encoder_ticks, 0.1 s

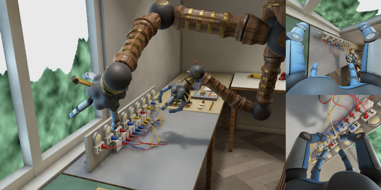R joints -84 -4 75 129 -3 -88 10, 649 -191 215, 65 0 -76, 76 0 65, 64, tips 0 -43 179, 43 0 179, 0 41 178, -42 0 179. L joints -5 103 112 104 -61 -114 57, 704 455 439, 61 -61 -51, 56 -13 82, 195, tips 0 110 179, 110 0 179, 0 -110 179, -110 0 179. Torso joints 423. Base. Camera 186 1276 747, 37 -88 -29, -93 -38 -3
1087,1999,2899,3512,2013,1051,2163,64,0,-43,179,43,0,179,0,41,178,-42,0,179,1994,3220,3318,3232,1353,754,2701,195,0,110,179,110,0,179,0,-110,179,-110,0,179,423,0,0,2048

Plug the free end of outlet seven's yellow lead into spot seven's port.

1136,1934,2813,3563,2036,1022,2229,97,0,-60,178,62,0,179,0,61,178,-61,0,179,1994,3220,3317,3233,1353,755,2701,195,0,110,179,110,0,179,0,-110,179,-110,0,179,423,0,0,2048
